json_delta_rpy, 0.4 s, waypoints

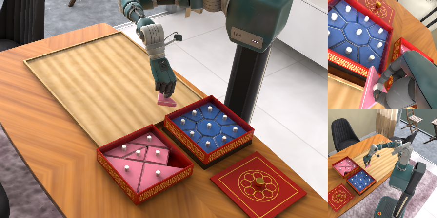R 454 -126 868, -1 -1 -100, 46 89 -1, 4, tips 15 33 123, 16 59 125, 7 45 63, -10 43 56, -22 42 51. Base. Camera 1622 486 1909, -68 -35 -65, -53 84 9

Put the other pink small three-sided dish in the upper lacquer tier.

{"arm": {"position": {"x": 107.8, "y": 98.7, "z": 0.6}, "rotation": {"roll": 0.5, "pitch": -0.4, "yaw": 0.0}, "grip": 0.00, "thumb": {"thumb_x": 2.0, "thumb_y": 6.0, "thumb_z": -1.0}, "index": {"index_x": 0.8, "index_y": -5.6, "index_z": -1.9}, "middle": {"middle_x": 0.0, "middle_y": 0.1, "middle_z": 0.0}, "ring": {"ring_x": -0.2, "ring_y": 0.3, "ring_z": -0.3}, "little": {"little_x": 0.7, "little_y": -0.8, "little_z": 0.6}}, "base": {"forward": 0.0, "left": 0.1, "turn_left": 0.0}}
